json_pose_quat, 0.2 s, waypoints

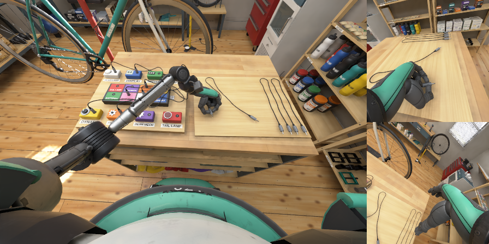R 572 -301 426, 0 0 -100, 100 0 0, 96, tips 15 -12 123, 21 106 124, 4 106 125, -13 107 122, -28 104 102. L 435 -100 25, -39 -21 -90, -47 88 0, 1, tips 17 -35 107, 18 -56 109, 7 -44 66, -10 -41 59, -22 -41 53. Base. Head 3 53. Camera 123 4 468, 51 3 -86, 5 -100 -1
{"right": {"position": [0.572, -0.301, 0.426], "rotation": [0.001, 0.707, 0.708, -0.001], "gripper": 0.096, "thumb": [0.015, -0.012, 0.123], "index": [0.021, 0.106, 0.124], "middle": [0.004, 0.106, 0.125], "ring": [-0.013, 0.107, 0.122], "little": [-0.028, 0.104, 0.102]}, "left": {"position": [0.435, -0.100, 0.025], "rotation": [0.219, 0.234, -0.946, 0.056], "gripper": 0.001, "thumb": [0.017, -0.035, 0.107], "index": [0.018, -0.056, 0.109], "middle": [0.007, -0.044, 0.066], "ring": [-0.010, -0.041, 0.059], "little": [-0.022, -0.041, 0.053]}, "base": [0.000, 0.000, 0.000], "head": [0.051, 0.920]}

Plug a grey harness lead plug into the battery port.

{"right": {"rotation": [0.000, 0.707, 0.707, 0.000]}, "left": {"position": [0.435, -0.100, 0.015], "rotation": [0.213, 0.233, -0.947, 0.056], "gripper": 0.000, "thumb": [0.018, -0.039, 0.105], "index": [0.020, -0.051, 0.107], "ring": [-0.010, -0.042, 0.059], "little": [-0.021, -0.041, 0.053]}, "base": [0.000, 0.000, 0.001]}
